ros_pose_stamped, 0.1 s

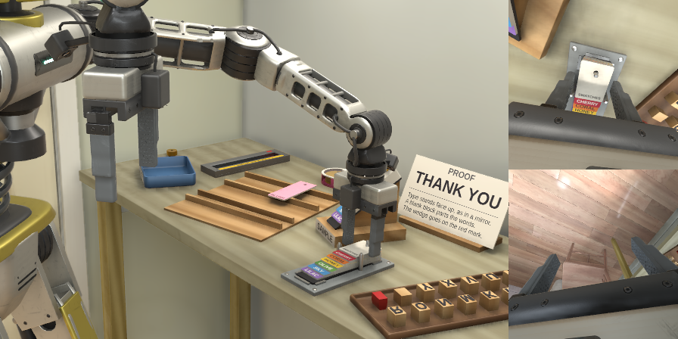R 351 -305 329, 0 0 -100, 0 100 0, 110. L 564 225 42, -1 0 -100, 78 -63 0, 55. Base. Camera 674 -1071 608, -22 92 -32, 97 23 1
right_pose: {position: {x: 0.3513, y: -0.3055, z: 0.3294}, orientation: {x: 0.000, y: 1.000, z: 0.000, w: 0.000}}
right_gripper: {position: 0.1100}
left_pose: {position: {x: 0.5643, y: 0.2254, z: 0.0424}, orientation: {x: 0.902, y: 0.432, z: -0.003, w: 0.001}}
left_gripper: {position: 0.0553}
base: {forward: 0.0000, left: 0.0000, turn_left: 0.000}

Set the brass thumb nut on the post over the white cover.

left_pose: {position: {x: 0.5643, y: 0.2254, z: 0.0544}, orientation: {x: 0.902, y: 0.432, z: -0.003, w: 0.001}}
base: {forward: -0.0001, left: 0.0000, turn_left: 0.000}
